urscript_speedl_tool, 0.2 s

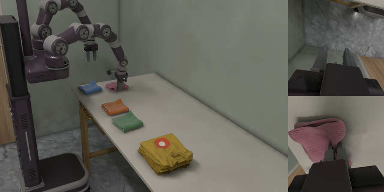R -151 845 1967, -13 96 25, 48 28 -83, 11. L -380 728 2208, 0 100 0, -87 0 -49, 40. Base. Camera 1648, 1 42 91, 100 -3 0

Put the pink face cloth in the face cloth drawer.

speedl(in_tool([0.000, 0.000, 0.000, 0.02, 0.02, 0.00]), a=5) # right
rq_move(241) # right
speedl(in_tool([0.000, 0.000, 0.000, 0.00, 0.00, 0.00]), a=5) # left
rq_move(147) # left
set_base([0.000, 0.000, 0.00])
